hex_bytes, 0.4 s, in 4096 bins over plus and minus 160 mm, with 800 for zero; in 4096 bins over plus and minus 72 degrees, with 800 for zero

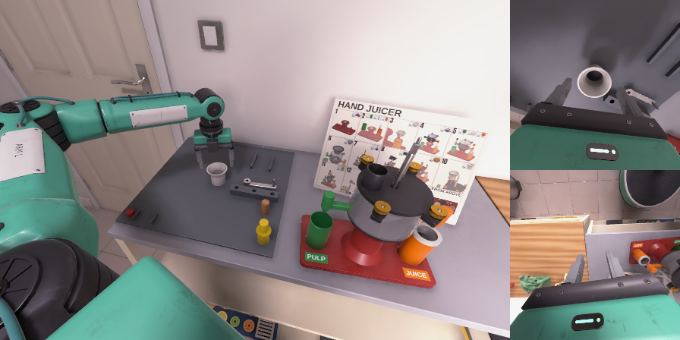R 604 204 82, 0 100 0, -99 0 11, 43. L -128 477 600, 0 100 0, 99 0 11, 88. Base. Head 36 40. Camera 565, 0 64 76, 100 0 0

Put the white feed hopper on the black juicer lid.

8008008008008008009D08037FB902800800800334800800800800800
